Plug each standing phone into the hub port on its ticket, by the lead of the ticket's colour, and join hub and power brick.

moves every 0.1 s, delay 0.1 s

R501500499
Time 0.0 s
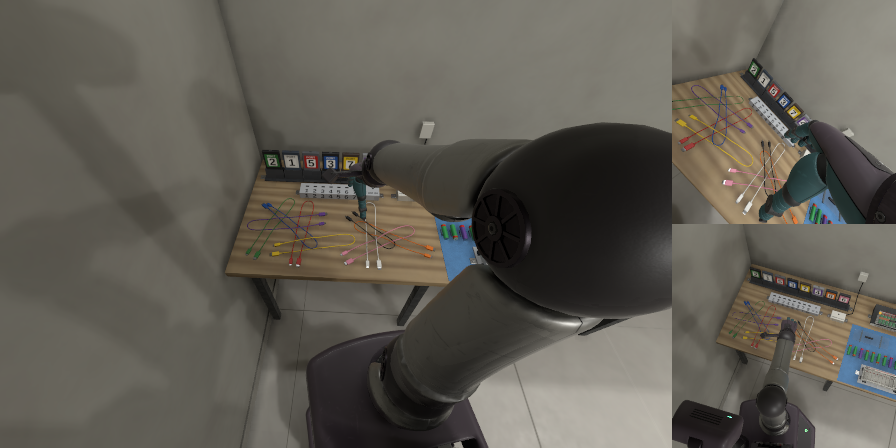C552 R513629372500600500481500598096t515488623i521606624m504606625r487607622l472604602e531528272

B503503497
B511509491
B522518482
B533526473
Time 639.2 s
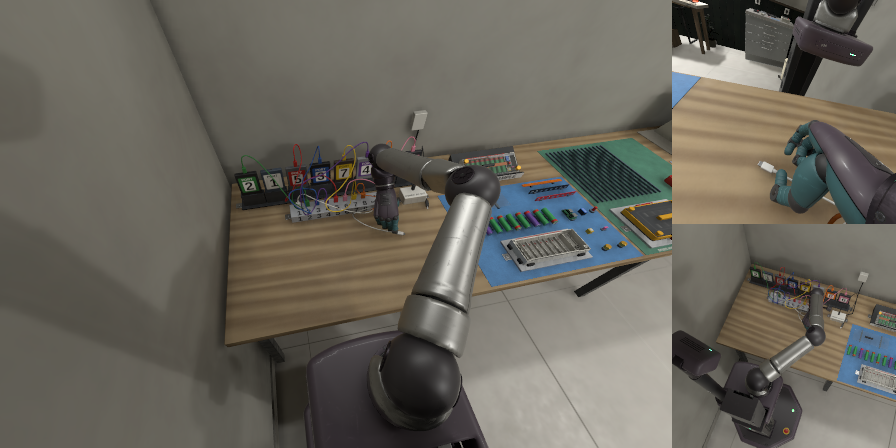C552 R549678386533594493481500402013t517527606i518566608m507544574r490540567l479539559e566594345

hold
R502504498500502500500
R505509497500504500500
R509517496500507500500
R511522496501508500500
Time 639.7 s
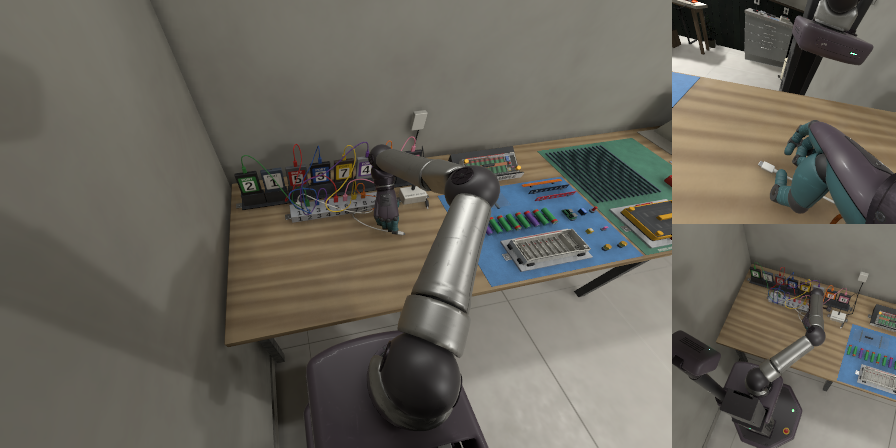C552 R550680386533594493479500402013t517527606i518566608m507544574r490540567l479539559e566596345

R510523496501507500500
R507521497501505500500
R504516498
R501511499
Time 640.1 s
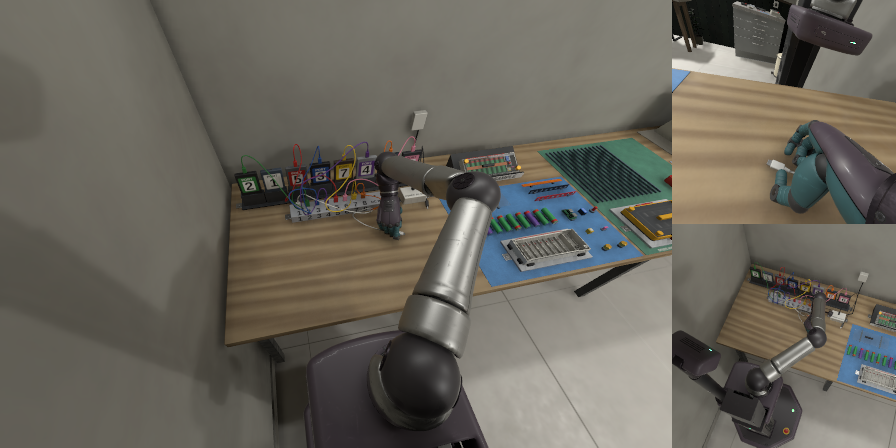C552 R553686385533594491473500404013t517527606i518566608m507544574r490540567l479539559e568599345

R500507499
hold
hold
hold
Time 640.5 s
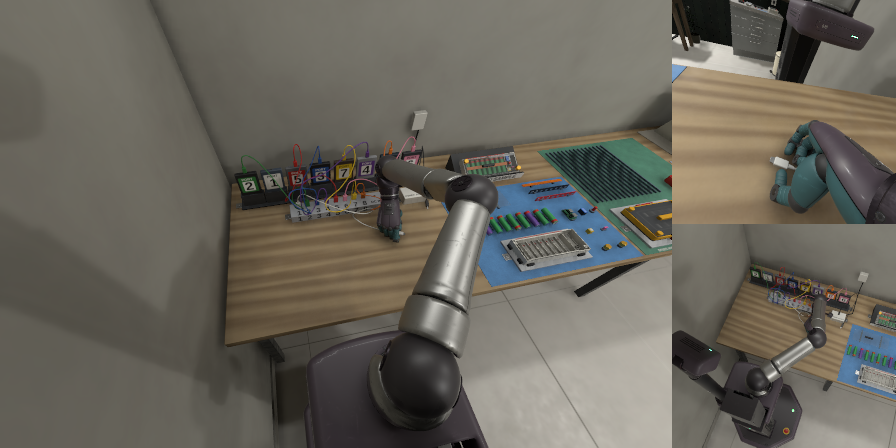C552 R553689385533594491472501404013t517527606i518566608m507544574r490540567l479539559e568601345

Rt500504500i500495500
R500501499
R500502499i500495500
Rt500503500i501495500
hold
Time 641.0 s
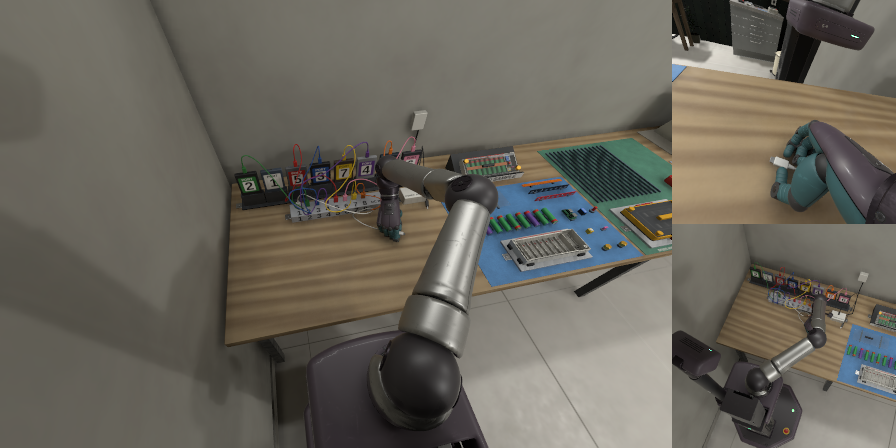C552 R553689385533594491472501404007t518531606i518562607m507544574r490540567l479539559e568601345

Rt500503501i501496501
Ri500496501
Rt500502499i500497499r500500499
R501503499t501510494i502490493m500500498r500500497l500500498
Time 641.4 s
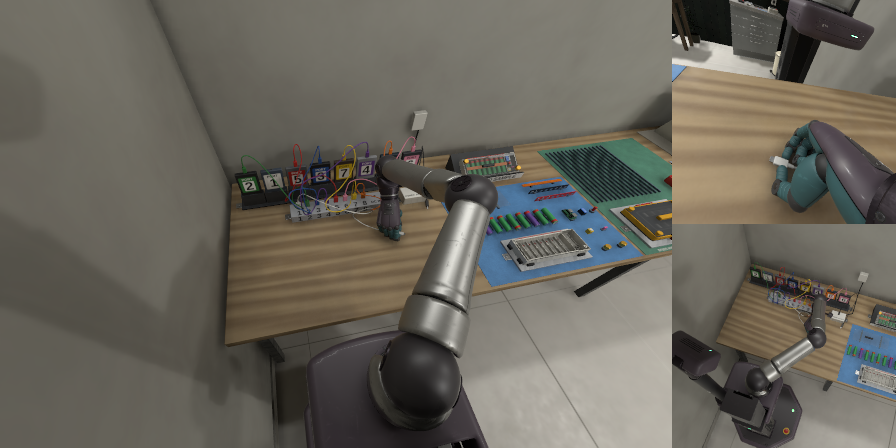C552 R553689385533594491472501404003t518533607i519557608m507544574r490540567l479539559e568601345

Rt502518489i504484488m500500497
Rt502520488i504481487m500500497r500500497l501500497
Rt502521487i504480486m500500497r500500497
Rt501522487m500500497r500500497l501501498
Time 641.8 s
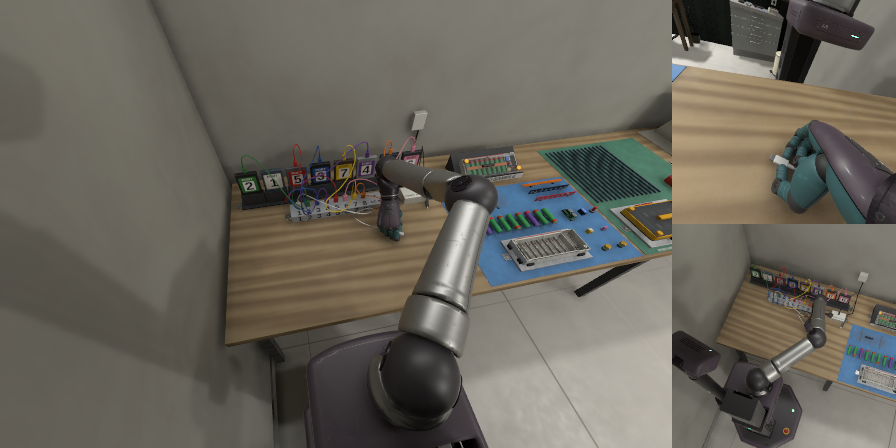C552 R553689385533594491472500404001t519534606i519556607m507544570r490540563l479539556e568601345

R500501499i504481487m500500497r500500497l500500498
hold
Rt501520488m500500497r500500497l500500498
hold
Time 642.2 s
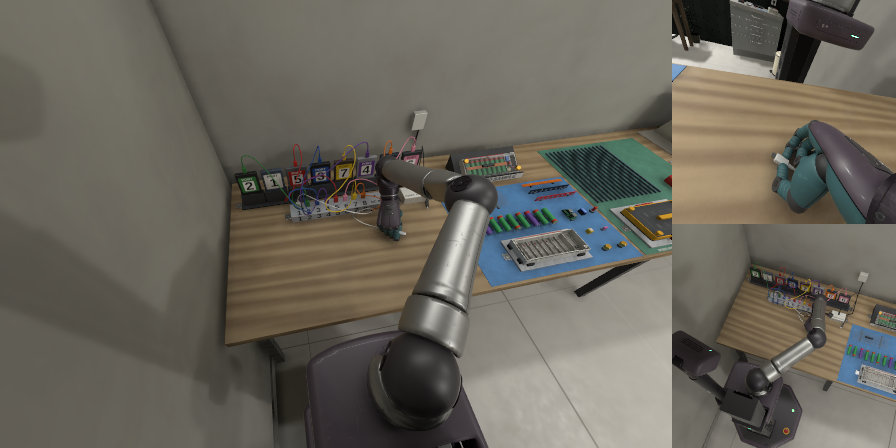C552 R553689385533594491472500404000t519535605i519557607m507544568r490540560l479539554e568601345

Ri504480487m500500497r500501498l500501498
hold
R500499499m500501498r500501499l500501499
R500498499
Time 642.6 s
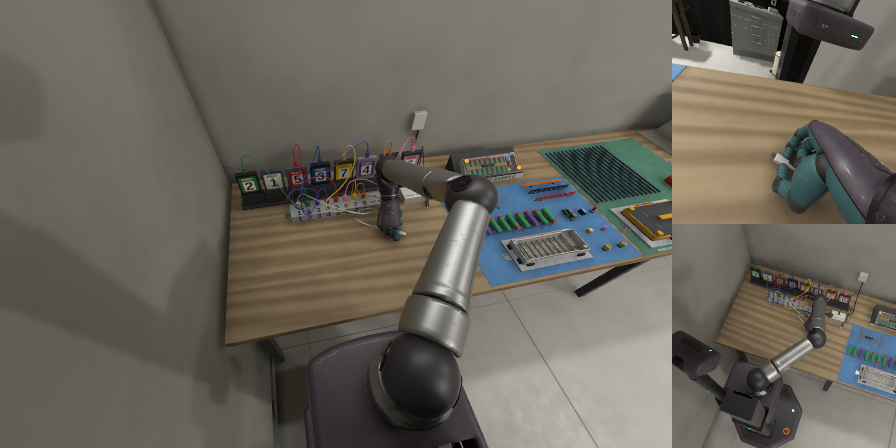C552 R553689385533594491471500404000t519535605i519556607m507544564r490541558l478540552e568601345

R500493498500500501500m500501499r499501499l500501499
R498485497501501502500
R495474495502503504500t500516491i503483489m500500499r500501499l500501499
R490463491503505507500t500512494i503487492m500501498r500501498l500501499
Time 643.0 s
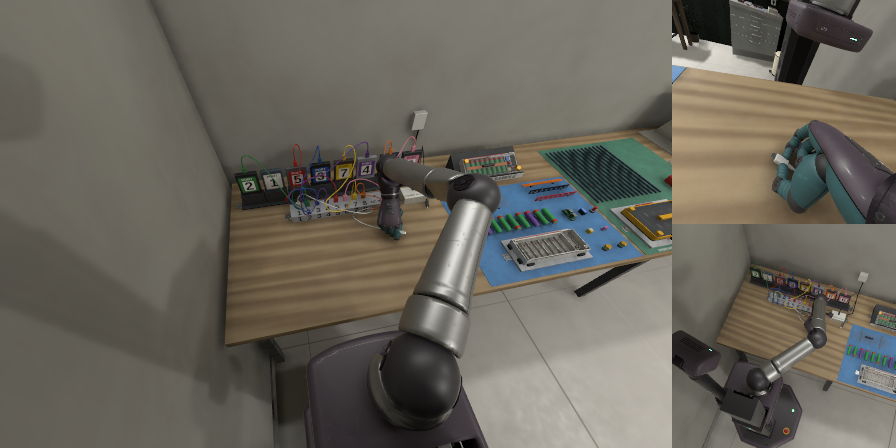C552 R553687385532594491471501404000t519535605i519556608m507545563r490541557l478542551e568600345

R484455488505507511500t499508496i501490494
R477449484507509515500t500509495i502489493r500501499
R471447483508511517500t501512494i503487492m500499501r500501500e529467469
R465447483509512519500t501514492i503485490
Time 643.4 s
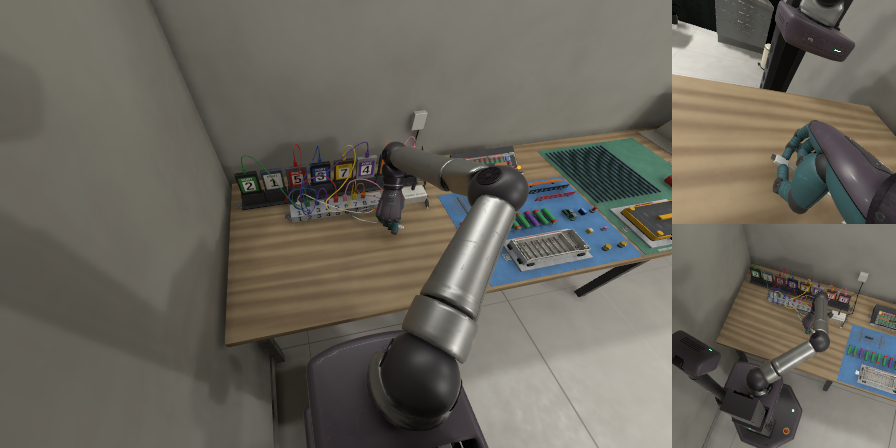C552 R546672381518598496462503407001t518535606i518556608m507546561r490543555l478542550e576587336

R459449486510513518500t502516490i504483488
R455451488511513518500t502518489i504482486
R450455490512514517500t502520488i504480485
R447459492513514516500
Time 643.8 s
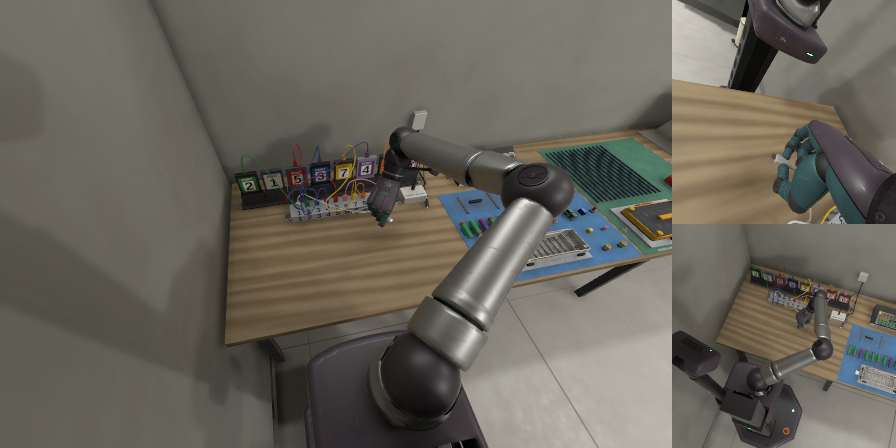C552 R534658378501600505451505413000t518535605i519556608m507545562r490543555l478542550e581580329

R444463494514515516500
R441466496514515515500
R439470497515515515500
R438473499516515514500
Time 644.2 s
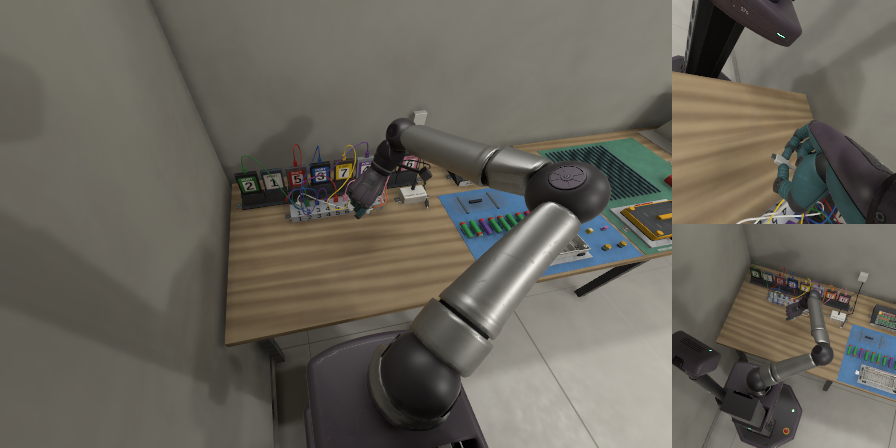C552 R516647378487597521437508423000t518535605i519556608m507545562r490543555l478542550e584573321

R437476502517515513500e500488490
R436479505518515513500
R436482508518515512500
R438485510518514512500
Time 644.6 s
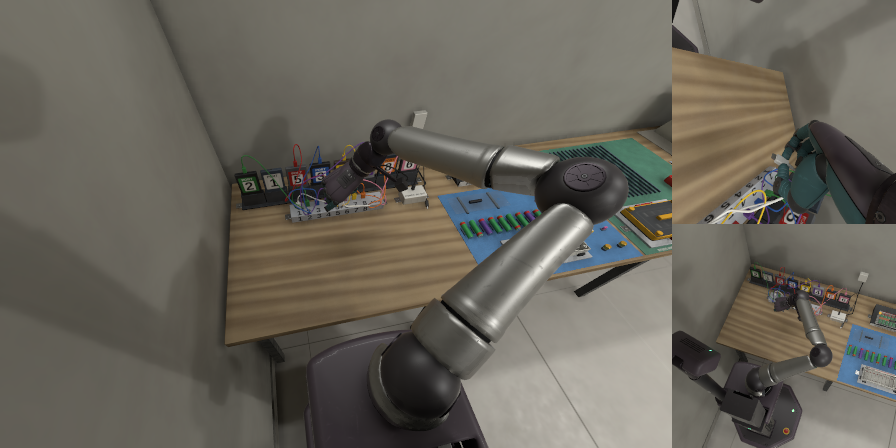C552 R496639380480589540424512436000t518536605i519556608m507545562r490543555l478542550e584568317

R441487512517512511500
R446490513516511510500
R454492513514509508500
R463494512512507506500
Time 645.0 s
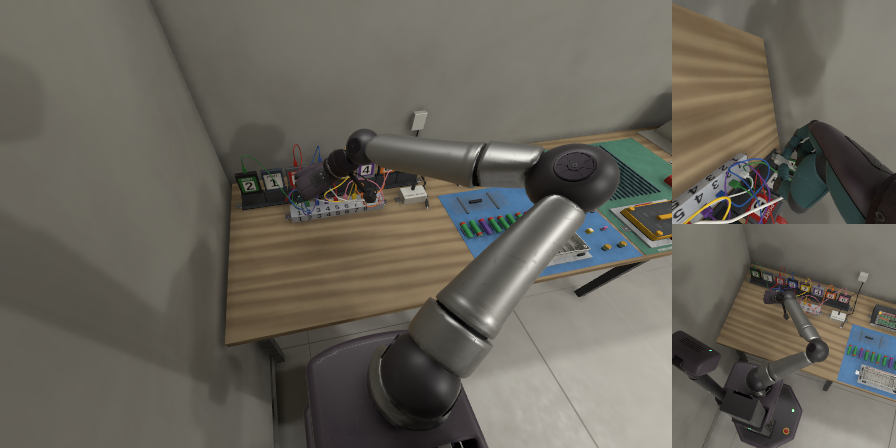C552 R478635385478579558415513449000t518536605i519556608m507545562r490543555l478542550e579564319

R472495510509505505500
R480496507507503504500t502517491i504481486
R487497504t501513494i503484489m500501499
R494498502503501501500t500509496i502488492r500501499l500500499
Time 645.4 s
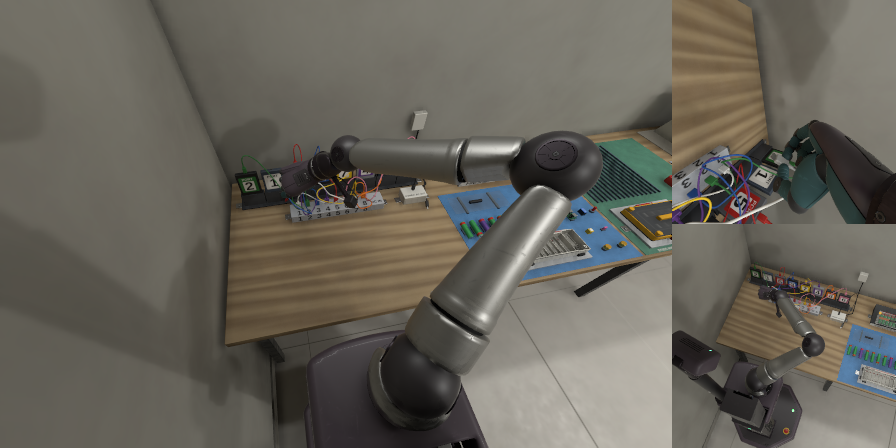C552 R469633389478571567411514456000t518535605i519556608m507545562r490543555l478542550e572560322

Rt500507497i502490493
Rl501500500
R500500499t501508497m500499501r500500501
hold
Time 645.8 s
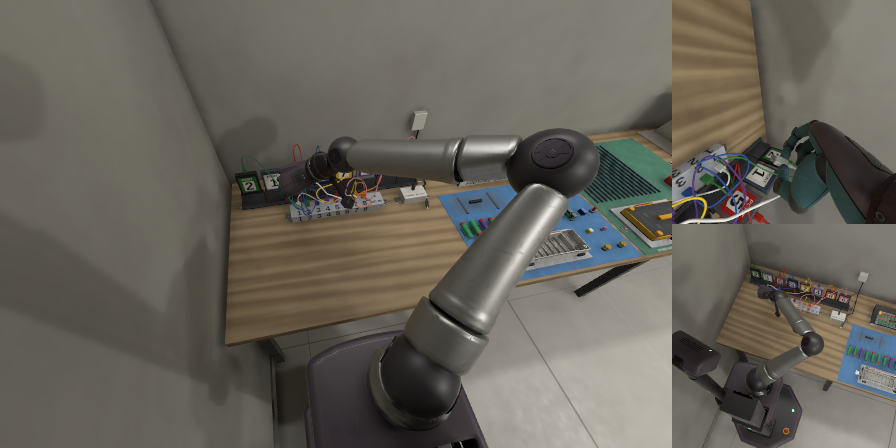C552 R468633389478570568411514456001t517535606i520556608m507546562r490544555l478542550e571560322

hold
R497499501501501501500e497496504
R493498504502501502500
R487497508504503503500
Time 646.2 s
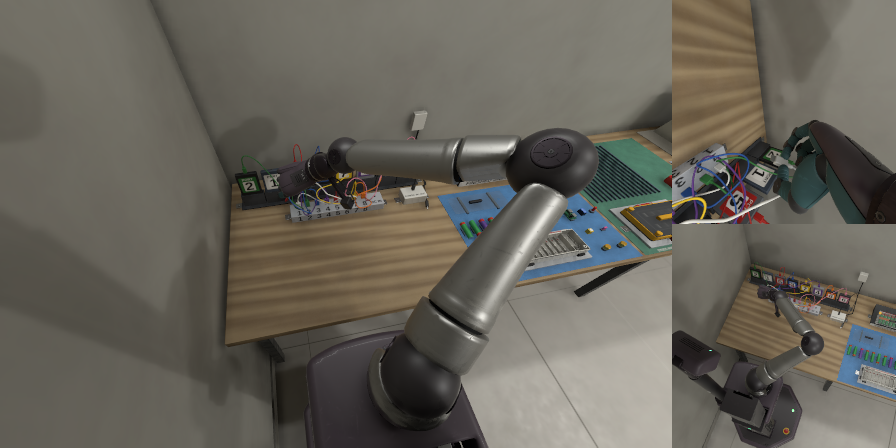C552 R468633389478570568411514457001t517534606i520556608m507545562r490544556l478542550e571560322

R481498512506504504500
R475497518509505505500
R471497522511505505500
R469498526512506506500
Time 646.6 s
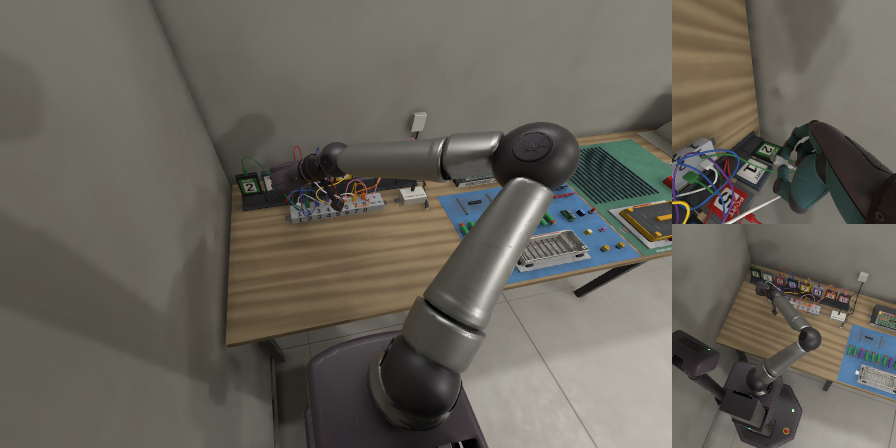C552 R462634394478564573409513461001t517534606i520556608m507545562r490544556l478542550e566559325

R470499529513506507500t502510496i501489493l500499501
R472500532513506507500t502512494i501487491
R475501534513505507500t502515492i502485489
R477502536513505507500t502517491i503483488
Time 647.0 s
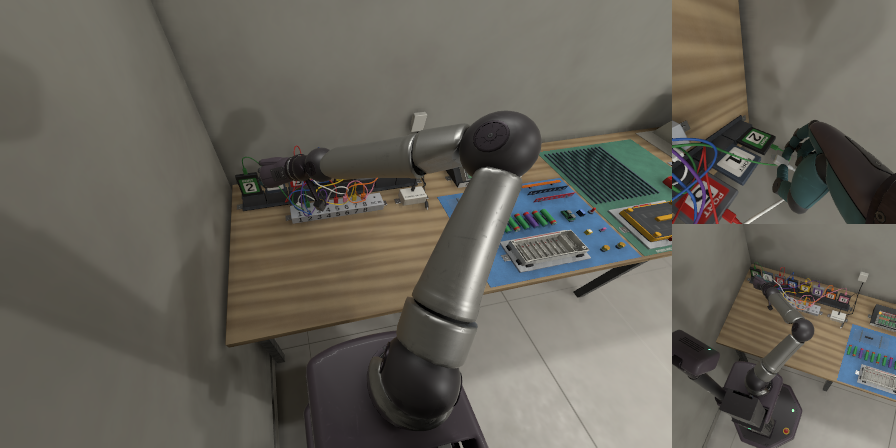C552 R453634404479553582406511469001t518534606i519556607m507545562r490544556l478542551e556558329

R480504537512505506500t503519489i504482486
R483506537511505506500t502516491i503483488
R485509536510504505500t502515492i503484489
R489513533508503504500t501513494i503486490
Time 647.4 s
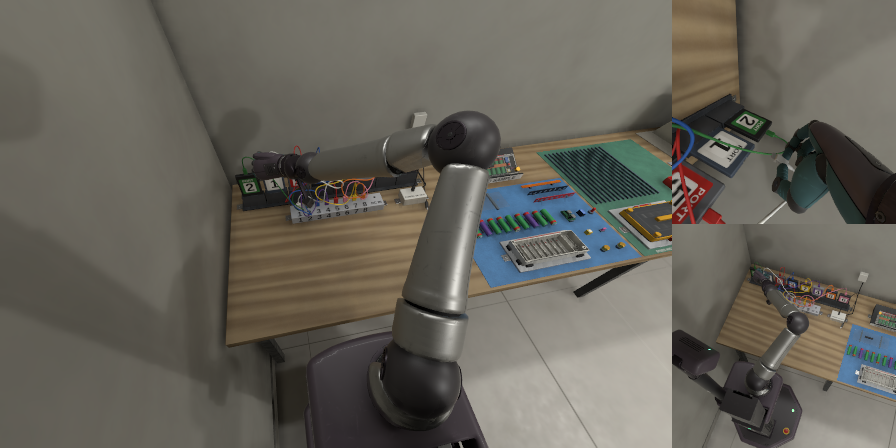C552 R446635418481539590403508476001t519535605i519556607m507545562r490544556l478542551e544563337

R492517529505502503500t501511496i503488492l500501499
R495519524t500508497i502490494
R497519520502501501500
R499515514l501500500
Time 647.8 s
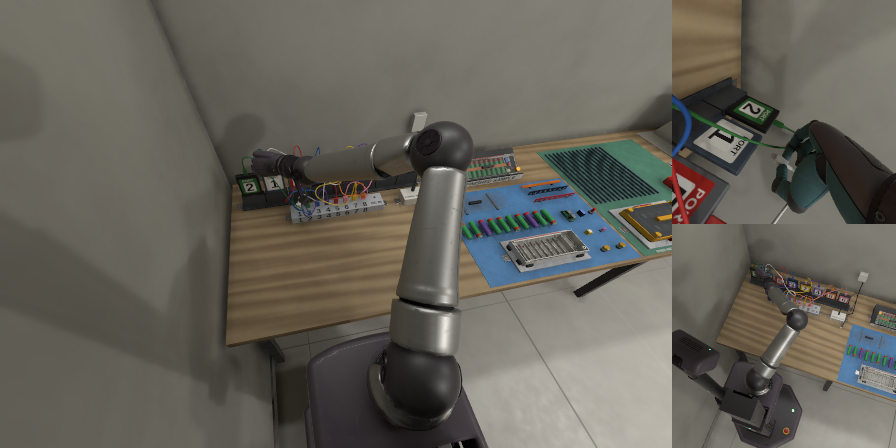C552 R444640426482535592403507478001t519534606i519556608m507545562r490544556l478542550e542569342

R499511510
R500506505t500511494i500489494
hold
hold
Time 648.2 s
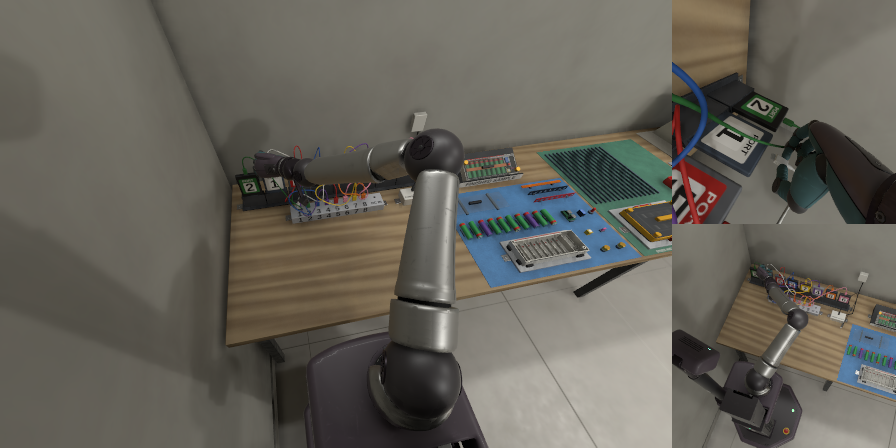C552 R443644429482534592403507478001t519535606i518556608m507545562r490544556l478542550e541575345

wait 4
R502498499
hold
hold
hold
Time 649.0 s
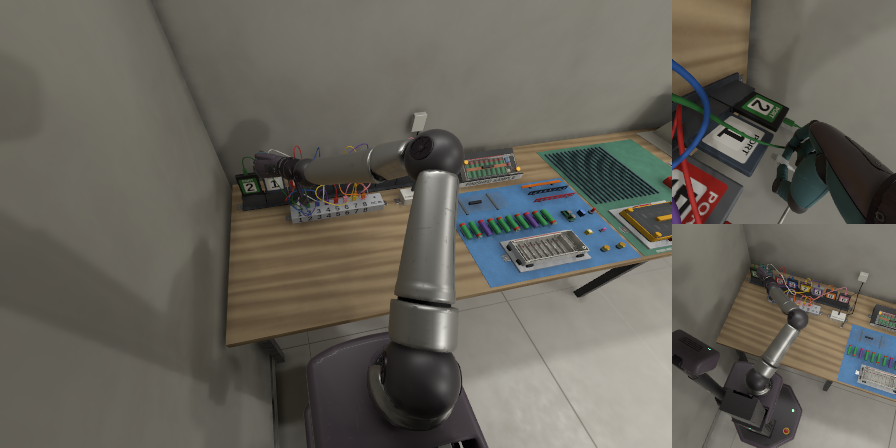C552 R444644429482534592403507478001t519535606i519556608m507545562r490544556l478542550e541575345

hold
R500501499500496501500
R500502500500493503500
R500504501501490505500
R501503503502488506500
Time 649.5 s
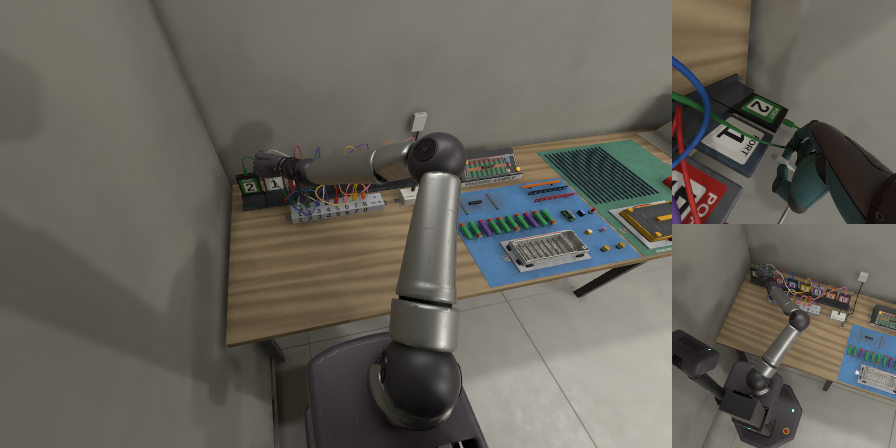C552 R443644429477534591404505474001t519535606i519556608m507545562r490544556l478542550e548583348

R501502503502488506500
R505502505502490505500t501513493i503487492
R506502505t501515492i503485491
R505504503t501517490i504483489
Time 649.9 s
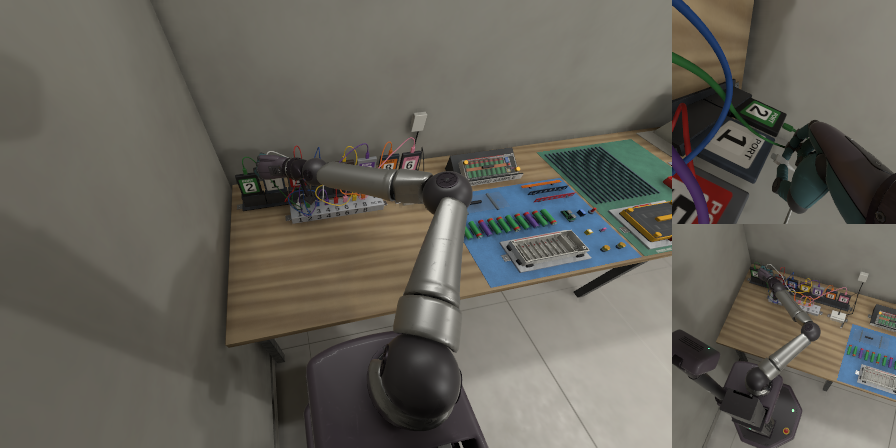C552 R442645430465531588407501463001t519535606i519556608m507545562r490544556l478542550e560613350

R502503499t501517491i503484490
R501503497t500512494i502488493m500501499r499500499
R501502496t500510495i502489494
R501501496t501511495i500488493m499500500
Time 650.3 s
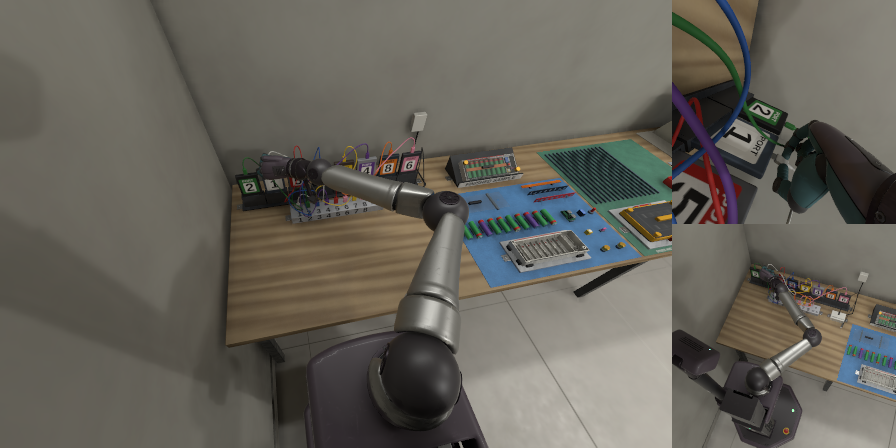C552 R443646430463530588408500461000t518535606i521556608m507545562r490544556l478542550e561617349

Rt502514493i500486491m500500501
Rt503516491i501484489
Rt503518490i501482488
Rt503514493i503485491
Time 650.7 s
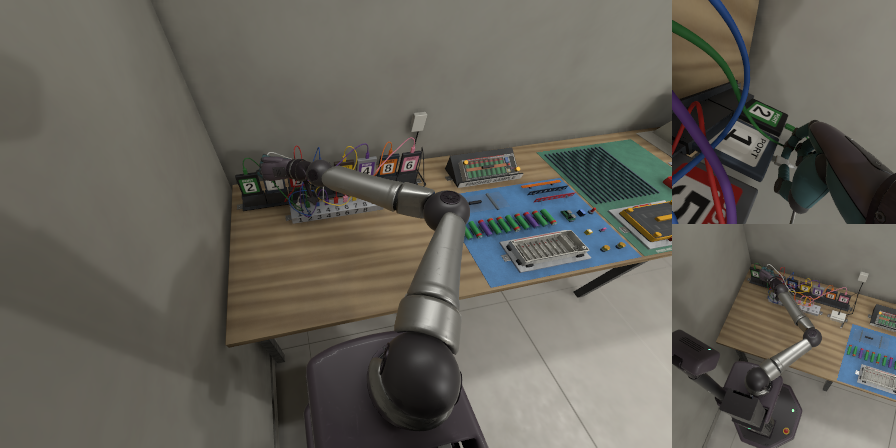C552 R443647430463530588408500461001t517535606i518557608m507546562r490543555l478542550e562616349

Rt502510495i502488493m500500499
hold
Rt502511494i500487492
Rt502514493i495488492m500500501
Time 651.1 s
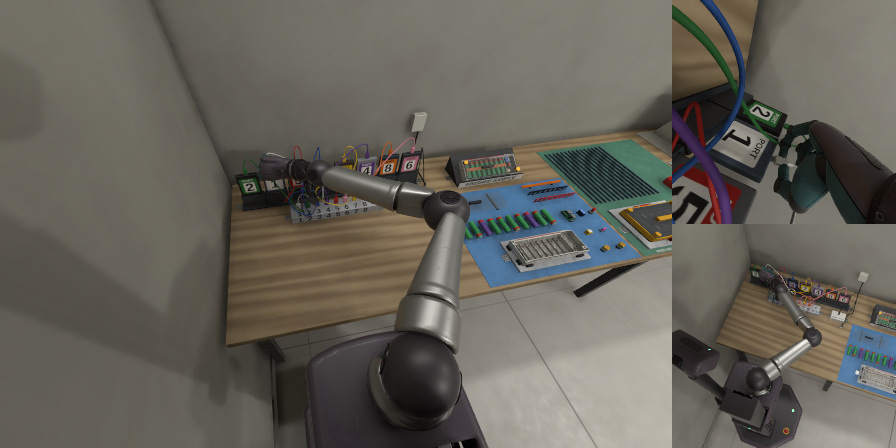C552 R443646429463530588408500461000t517535606i526555608m507546562r490543555l478542550e561616349

Rt504516491i497486490
Rt504518490i501482487
Rt504513493i502486491
Rt504510496i502489494m500500499
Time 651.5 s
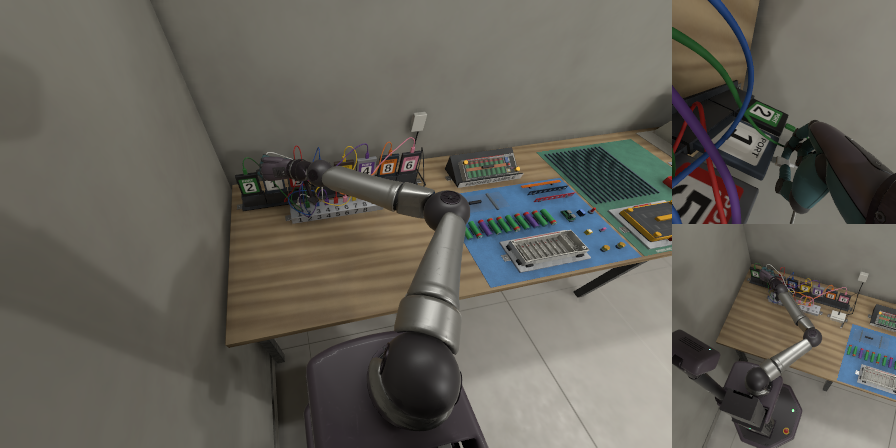C552 R443647429463530588408500461000t515536605i519556608m507546563r490543555l478542550e562616349

hold
hold
R501500499t503513494i499487492m500499501
Rt503515492i498485490
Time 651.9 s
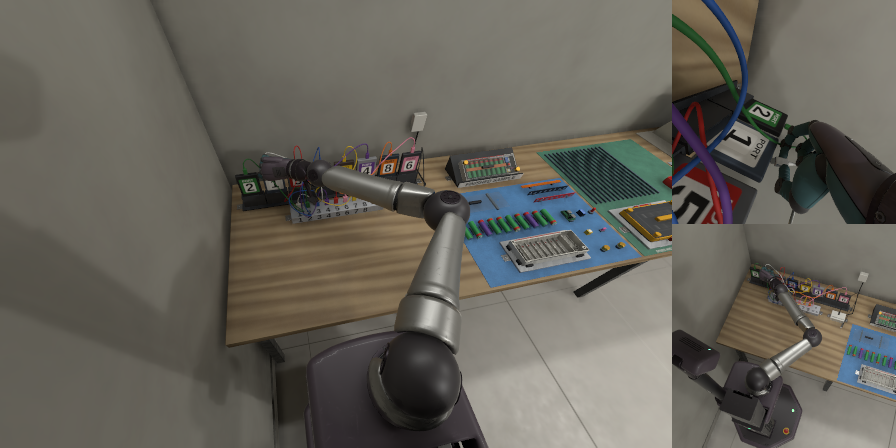C552 R443647429463530588408500461000t516536606i523556609m507546562r490543555l478542550e561616349

Rt504517490i500483488
Rt504513493i503486491m500501499
Rt503510495i502488493
R501499499501500501500
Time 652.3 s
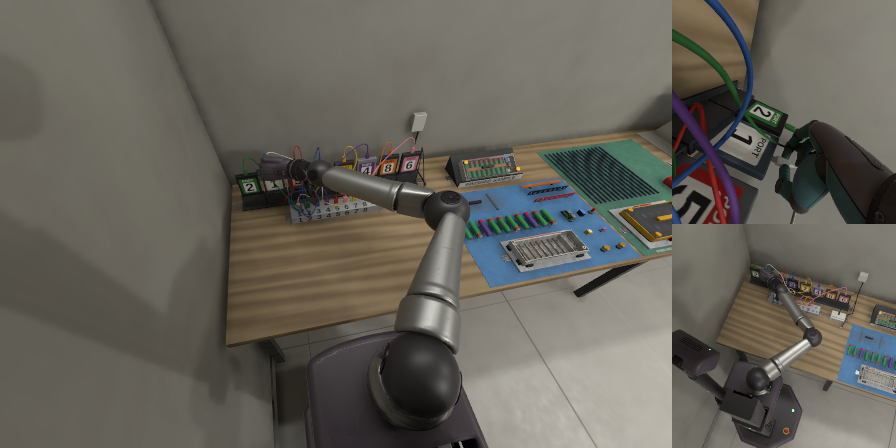C552 R443647429463530588408500461000t516535606i518556608m507545562r490543555l478542550e562616349

R501499499501501503500t503511495
R501499499502503506500
R501499499502504508500
R501499499502505509500
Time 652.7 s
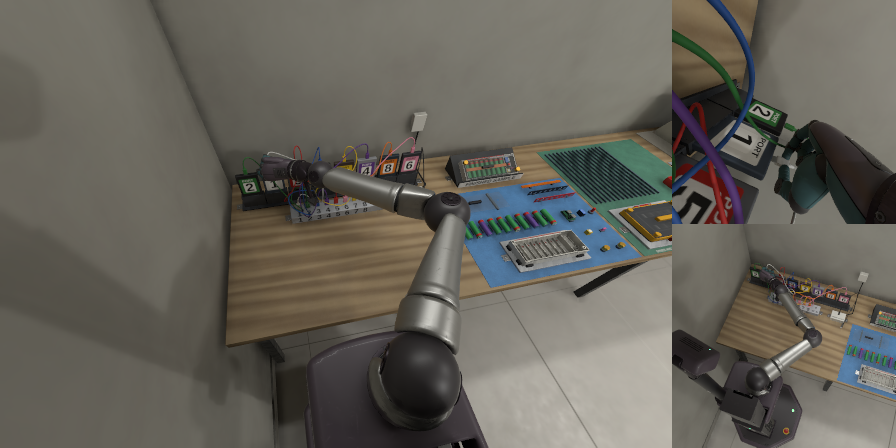C552 R443647429463528588408498462001t516535606i518556609m507546562r490543555l478542550e562618349

R502499499502504508500
R501500499502503507500
R499500500
R497500501
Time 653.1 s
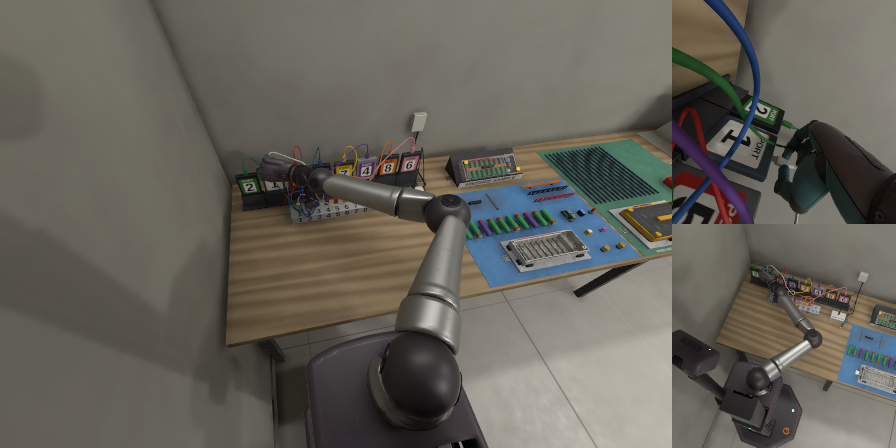C552 R444646430465523591406491466001t516535606i519556609m507546562r490543555l478542550e563619349

R497500501500502501500t503514494i503486492m500499501r500500501
R498500500500503500500t503513494i503487492
Rt503511495i502489493
Rt503513493i503487491
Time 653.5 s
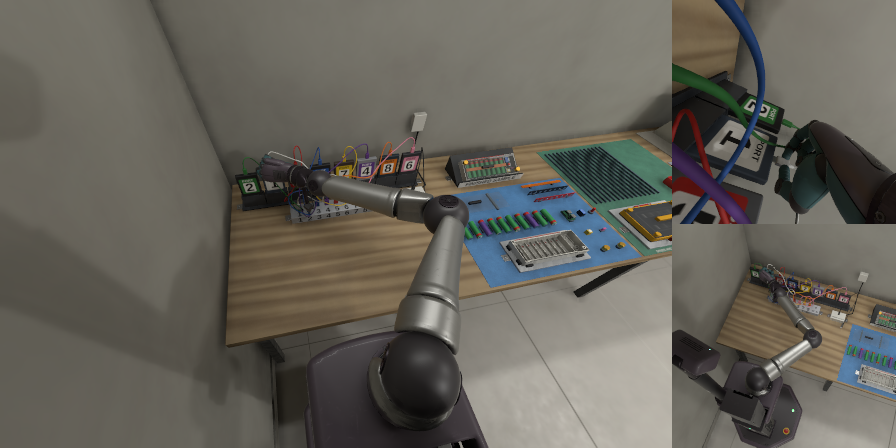C552 R443647430466522591406489468000t516535606i518556609m507545562r490543556l478542550e562618349

Rt503512494i502487492r500500499
R501500500t503511495i502489493
hold
Rt503513494i500487492
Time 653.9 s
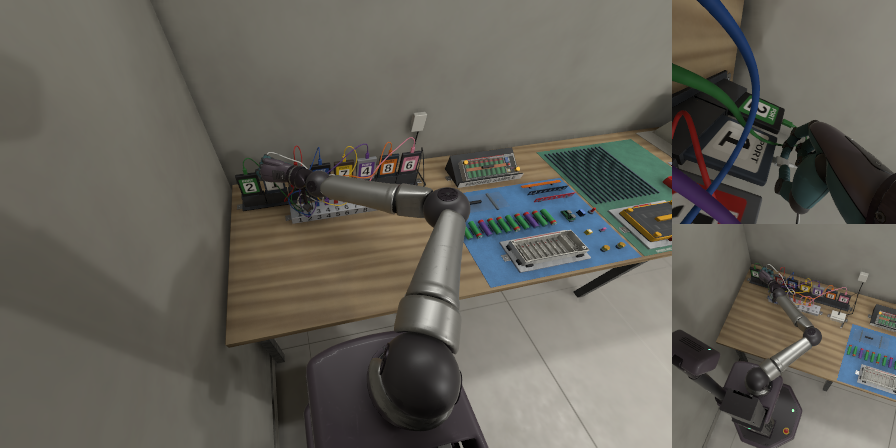C552 R443647430467522592406489469000t516535605i521556608m507545563r490543556l478542550e561614350

Rt504515492i501485490
R500500499500499500500t504519490i502482488
R499499498500497500500t504517491i503484489
R499499497t504513494i503487492m500501499
